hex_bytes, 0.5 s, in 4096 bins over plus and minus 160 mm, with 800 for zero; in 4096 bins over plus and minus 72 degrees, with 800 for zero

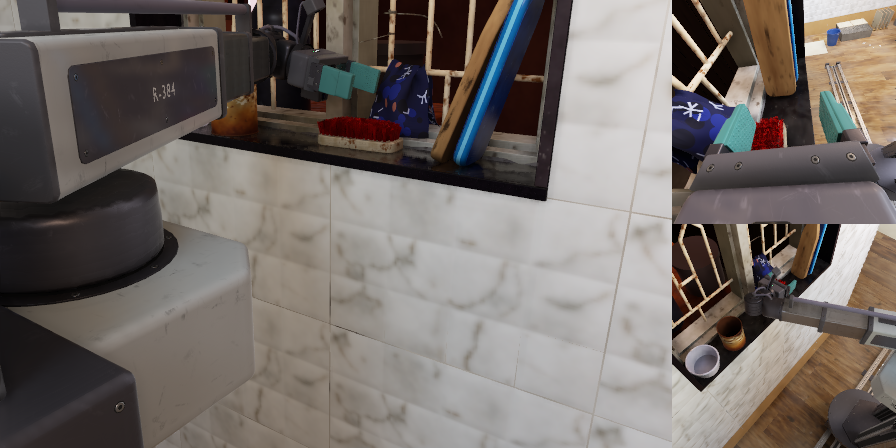R 36 98 948, 85 21 -48, -49 0 -87, 80. Base. Camera 1425, 0 33 94, 100 -1 0

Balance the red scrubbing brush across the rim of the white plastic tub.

7AC7A57EB8157D37FE262800800800
